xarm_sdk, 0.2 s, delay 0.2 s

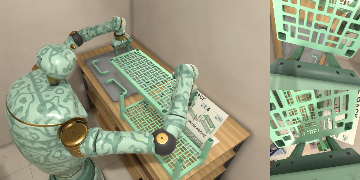R 563 -293 1108, 10 -2 -99, 99 3 10, 70. L 551 259 1108, 10 2 -100, -100 -2 -10, 70. Base. Camera 29 -723 1825, 39 62 -68, 84 -53 -1
right.set_servo_cartesian([563.3, -292.5, 1108.1, 174.4, 1.6, 91.3])
right.set_gripper_position(543)
left.set_servo_cartesian([550.9, 259.2, 1108.5, -174.5, 0.9, -88.7])
left.set_gripper_position(539)
base.move(0.0, 0.0, 0.0)

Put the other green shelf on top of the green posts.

right.set_servo_cartesian([561.8, -279.1, 1108.7, 174.8, 0.1, 90.8])
left.set_servo_cartesian([549.2, 245.4, 1109.7, -174.4, -0.4, -88.6])
base.move(0.0, -16.7, 0.0)
